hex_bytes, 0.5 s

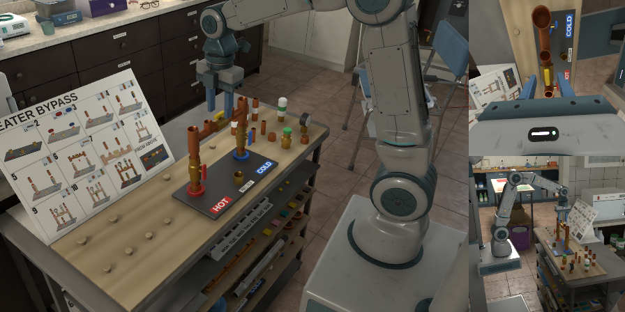R -28 471 872, -1 100 1, 80 1 -59, 43. Base. Camera 696, 1 58 82, 100 -2 0

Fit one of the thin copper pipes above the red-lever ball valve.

C2E76F736800800800AD2800800800
